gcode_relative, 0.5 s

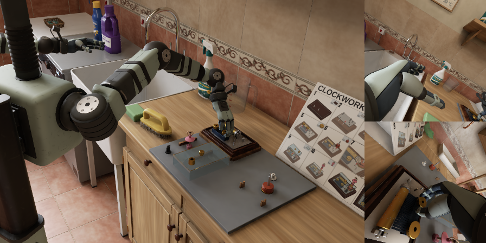R 527 -406 71, 0 0 -100, -65 -76 0, 22, tips 12 23 104, 20 58 106, 6 57 106, -8 35 47. L 534 202 271, 19 -97 -15, -98 -19 0, 81, tips 13 10 103, 18 -89 104, 3 -89 105, -11 -90 102. Base. Camera -514 -808 761, 75 42 -51, 50 -86 3

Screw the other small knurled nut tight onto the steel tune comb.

T1 G91 G1 X-0.6 Y-0.2 Z0.2 A-0.1 B0.1 C6.4 S30.4
T1 M100 (thumb) 0.7 -3.1 0.0
T1 M100 (index) 0.2 3.2 -0.7
T1 M100 (middle) -0.2 2.9 -1.1
T1 M100 (ring) 0.0 -1.3 6.1
